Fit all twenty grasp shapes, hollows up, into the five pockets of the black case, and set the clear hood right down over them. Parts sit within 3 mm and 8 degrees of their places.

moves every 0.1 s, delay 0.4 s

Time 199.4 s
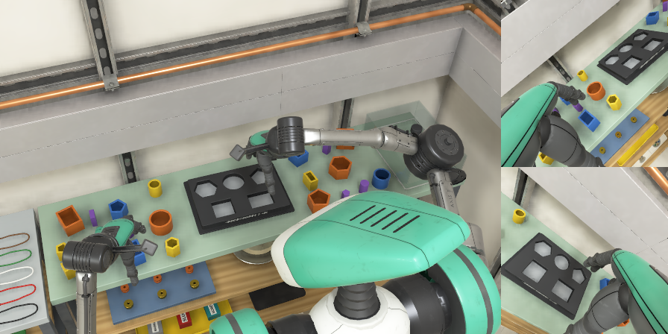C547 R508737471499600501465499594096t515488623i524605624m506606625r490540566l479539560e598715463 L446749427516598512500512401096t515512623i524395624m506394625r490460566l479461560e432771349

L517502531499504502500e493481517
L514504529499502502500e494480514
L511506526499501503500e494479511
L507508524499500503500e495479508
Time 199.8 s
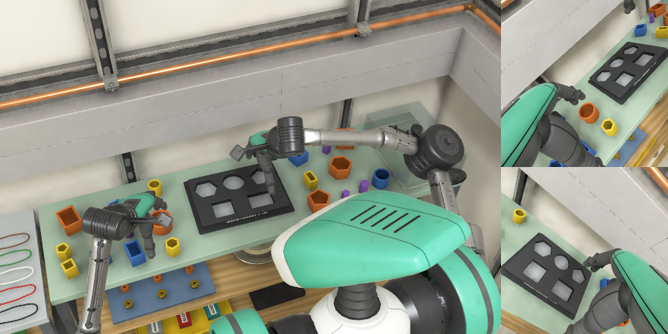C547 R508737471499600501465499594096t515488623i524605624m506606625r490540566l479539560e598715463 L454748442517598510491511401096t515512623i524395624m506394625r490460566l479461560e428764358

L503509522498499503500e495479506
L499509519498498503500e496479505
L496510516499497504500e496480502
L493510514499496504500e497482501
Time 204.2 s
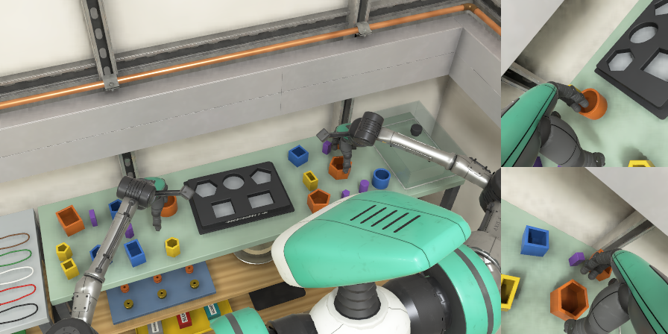C547 R563775519500600501488499599070t515504624i524589625m506589625r490540566l479539560e641737453 L449774471500600500499500400071t515496625i524410626m507410625r490460566l479461560e424742367

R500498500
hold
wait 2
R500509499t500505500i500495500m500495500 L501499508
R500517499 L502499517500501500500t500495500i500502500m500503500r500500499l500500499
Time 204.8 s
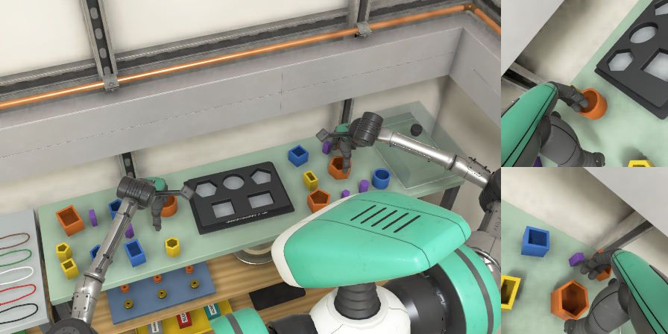C547 R563774519500600501488499599070t515504624i524589625m506589625r490540566l479539560e641737453 L449774471500600500499500400071t515496625i524410626m507410625r490460566l479461560e424742367

R500518499i500495500m500495500 L504500526t500499500i500501500m500502500r499500500l500501500
R500511500t500504500i500495500m500495500 L504500530t500498500l500501500e508499528
R500504500t500504500i500495500m500495500 L503500527t500492500i500504500m499504500r500500498l500500499
Rt500504500i500495500m500495500 L502500519t500499500i499500500m500501500r501500500l500499500
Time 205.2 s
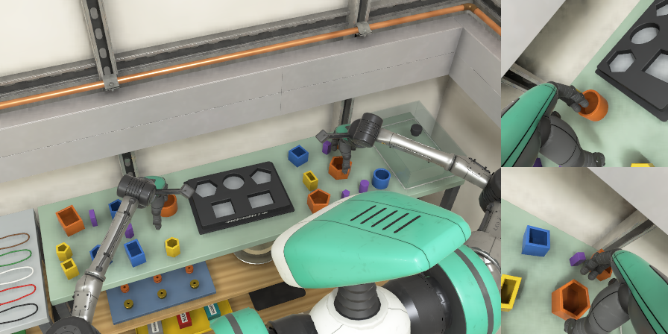C547 R563778519500600501488499599063t515508624i524586625m506586625r490540566l479539560e641738453 L449774474500600500498500400070t515495625i524411626m507410625r490460566l479461559e425742370

R500500499t500504500i500495500m500495500 L501509510t500494500i500503500m500504500r500500499l501499499
Rt500504500i500495500m500495500 L500516503t500504500i500499500m500499500r500500501l501500501
Rt499500500i500499500m500499500 L500517500
Rt500506499i500498499m500498499r500500499l500500499 L500511499
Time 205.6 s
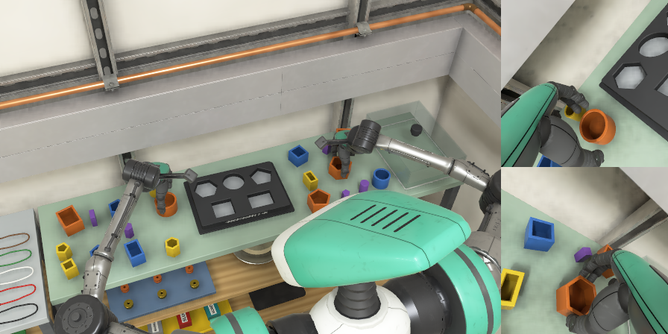C547 R563781519500600501488499599053t515512624i524580625m506580625r490540566l479539560e641739453 L451774485500600500498500400061t515489625i524414626m506414625r490460565l478461559e428742380

Rt501512499i499496500m500496499r500500497l501500497
Rt501516498i499494499m500494498 L500501500
Rr500500497
Rt501515498i500491499m500491498r500500497l501500497
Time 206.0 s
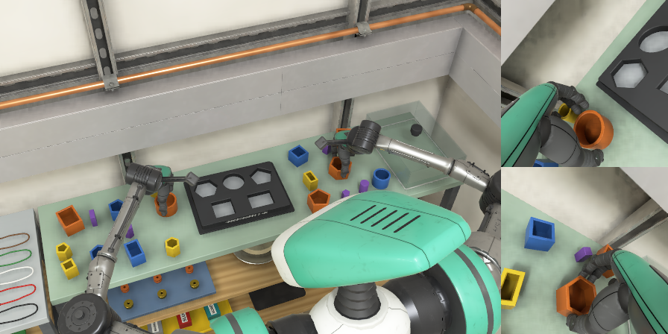C547 R563781519500600501488499599051t515512624i524578625m506578625r490540566l478539560e641739452 L451780486500600500498500400065t515493625i524413626m506413625r490460566l479461560e428745380

Rr500500497 Lt500498500i500502500m500503500
Rr500500497 Lt500496500i500504500m500505500
Ri499492499r500500497l500500498 Li500504500m500505500
Lt500497500i500504500m500505500
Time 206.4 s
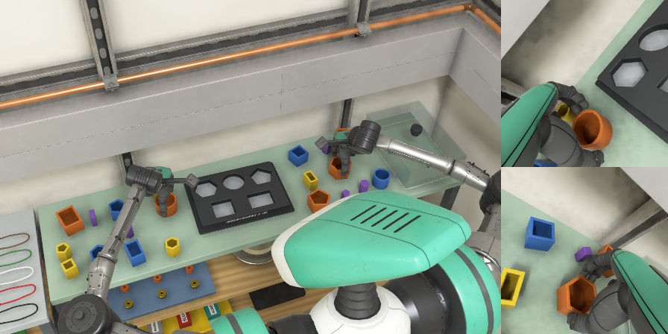C547 R563781519500600501488499599049t515514624i524578625m506578625r490540563l479539557e641739452 L451780486500600500498500400065t515493625i524413626m506413625r490460566l479461560e428745380

Rm500493499r500501497l500500498 Lt500497500i500504500m500505500
Lt500497500i500505500m500505500
Lt500496500i500505500m500505500
Rm500492498r499501499l500501499 Lt500501500i500505500m500500499
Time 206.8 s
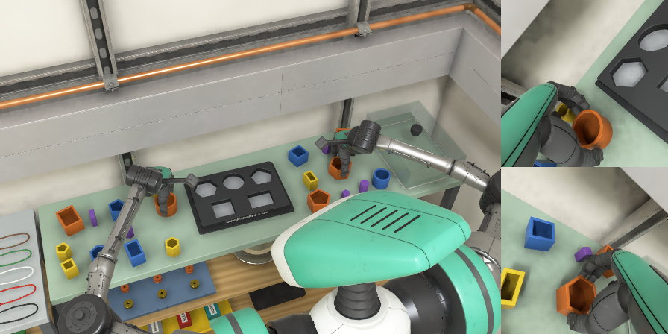C547 R563781519500600501488499599049t515513624i524578625m506578625r491540559l479539554e641739452 L451780486500600500498500400057t515490625i524417626m506419625r490460566l479461560e428745380

Li500505500m500499500
Lt500495499i500502499m500503499
Rr500501499l500501499 Lt501480497i499507498m500510498r500500498l500500498
Lt502468493i499513497m500515496r500500497
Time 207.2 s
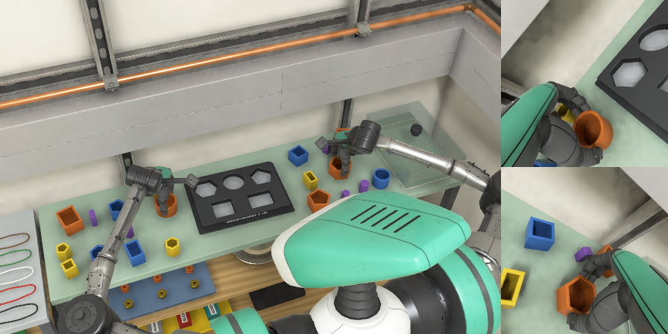C547 R563781519500600501488499599049t515513624i524578625m506578625r490541557l479539552e641739452 L451780486500600500498500400052t515489625i524422626m506422626r490460566l479461560e428745380

L501498500t502466492i498516497m500516495l501500497
L505493501t502466492i498518497m500518495r500500497l501500497
L511486503r500500497
L520480507l500500498
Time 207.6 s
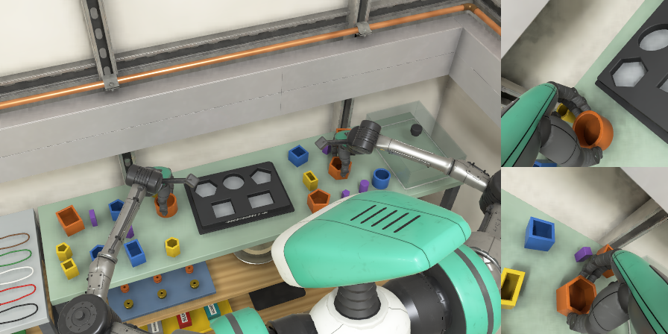C547 R563781519500600501488499599049t515513624i524578625m506578625r490542556l478541551e641739452 L451780486500600500498500400049t515487624i524423625m506423625r490460564l479461558e428745380

L528477510t503466492r500500497l500500498
L538482515e511491526
Re501497500 L546489518499500500500m499517495r500499497l500499498
L550496519
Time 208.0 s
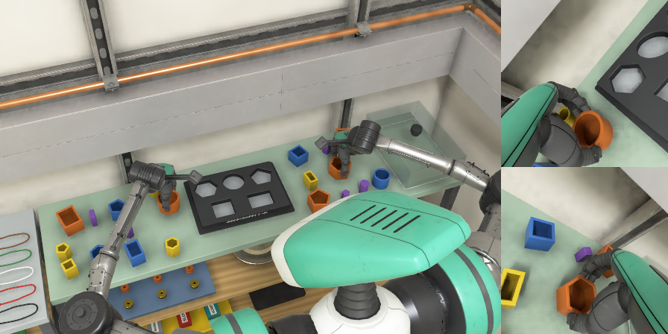C547 R563781519500600501488499599049t515513624i524578625m506578625r490542556l478541551e641739452 L455776487500600500498500400048t515487624i524424625m506423625r490460561l479461555e429744383

L550499520
L550503520r499499498l500499498
L547504520
L537503519
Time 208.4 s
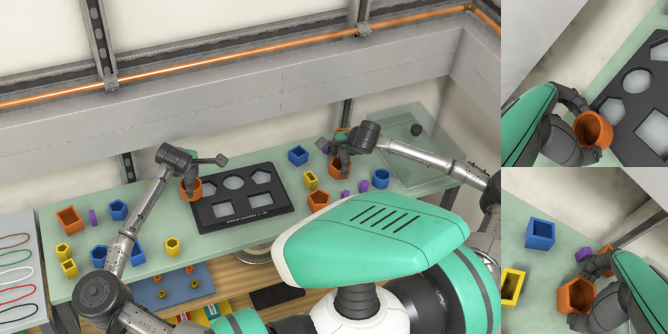C547 R563781519500600501488499599049t515513624i524578625m506578625r490542556l478541551e641738453 L472771494500600499498499400048t515487624i524425625m506424625r490460558l479460553e435741394

L524501517r500498499l500499499
L512500510
L504499504
hold
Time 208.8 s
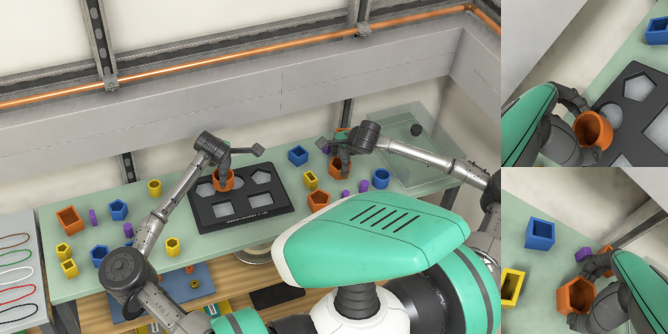C547 R563781519500600501488499599049t515513624i524578625m506578625r490542556l478541551e641738453 L490772502500600499498499400048t515487624i524425625m505424625r490459556l478459551e445741406

hold
hold
hold
L500504500
L499507501499500500500
